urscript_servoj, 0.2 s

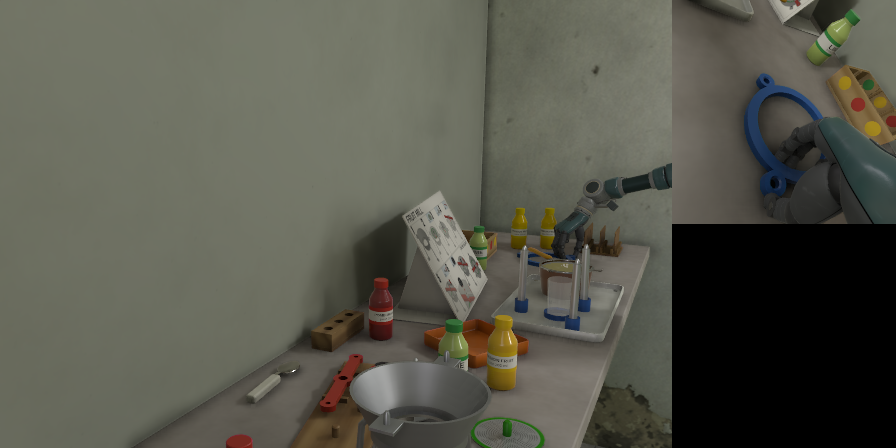R joints 49 59 -61 55 115 -55 -72, 568 -429 8, 0 0 -100, 69 73 0, 33, tips 15 23 124, 23 71 125, 6 72 125, -10 40 61, -21 40 55. Torso joints 731. Base. Camera 218 1755 540, 48 -86 -20, -88 -48 -1
servoj([0.8538, 1.0375, -1.0701, 0.9530, 2.0037, -0.9607, -1.2491])
rq_move(166)
set_thumb([0.015, 0.023, 0.124])
set_index([0.023, 0.071, 0.125])
set_middle([0.006, 0.072, 0.125])
set_ring([-0.010, 0.040, 0.061])
set_little([-0.021, 0.040, 0.055])
set_torso([0.731])
set_base([0.000, 0.000, 0.0000])

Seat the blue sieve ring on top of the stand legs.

rq_move(205)
set_thumb([0.016, 0.039, 0.120])
set_index([0.023, 0.062, 0.123])
set_middle([0.006, 0.063, 0.122])
set_ring([-0.010, 0.040, 0.059])
set_little([-0.021, 0.040, 0.054])
set_base([0.000, 0.000, 0.0001])
